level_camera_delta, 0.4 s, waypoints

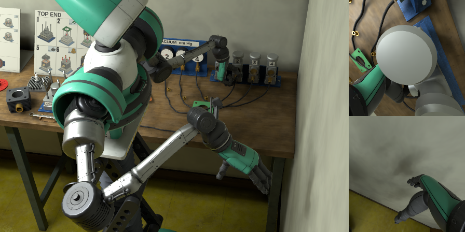R 139 960 883, 0 100 0, 97 0 -24, 96, tips 15 -12 123, 21 106 124, 4 106 125, -13 107 122, -28 104 102. L 233 1339 1812, 79 60 -11, 61 -79 10, 0, tips 17 -38 104, 18 -56 108, 7 -44 67, -10 -41 60, -22 -40 54. Base. Camera 1382, -2 64 76, 100 4 0

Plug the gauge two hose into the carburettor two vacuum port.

R499500499500500500500 L488495489500500500512t501510502i499490499m499500507r500501506l501501506 B500499500
